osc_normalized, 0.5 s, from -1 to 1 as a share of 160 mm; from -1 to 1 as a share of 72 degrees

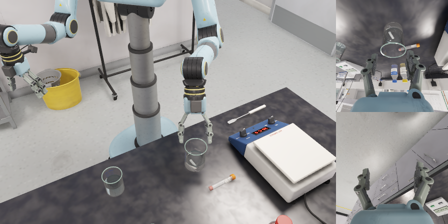R 515 -241 160, 0 0 -100, 0 100 0, 104. L 541 396 119, 45 15 -88, -31 95 1, 72. Camera 1156 505 805, -71 -23 -67, -29 96 -2

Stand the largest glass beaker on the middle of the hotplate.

[0.000, 0.000, 0.000, 0.000, 0.000, 0.000, -1.00, -0.059, -0.008, 0.001, 0.009, -0.028, 0.000, -1.00]
